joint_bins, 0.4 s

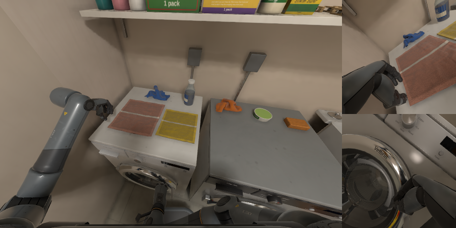R joints 18 1 -113 56 -33 -88 137, 295 65 566, 41 -5 -91, 90 -14 42, 0, tips 18 39 124, 24 51 124, 6 44 122, -13 51 121. L joints 11 41 2 115 41 -84 10, 564 351 945, 0 0 -100, -99 15 0, 31, tips 17 -23 123, 26 -71 125, 6 -70 124, -15 -71 121. Torso joints 644. Base. Head 0 46. Camera 128 0 1400, 70 0 -72, 0 -100 0

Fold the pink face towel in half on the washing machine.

130 129 130 129 128 130 127 0 128 127 127 128 128 128 128 128 128 128 128 128 128 128 128 128 128 128 128 83 128 128 128 128 128 128 128 128 128 128 128 128 128 128 128 128 128 128
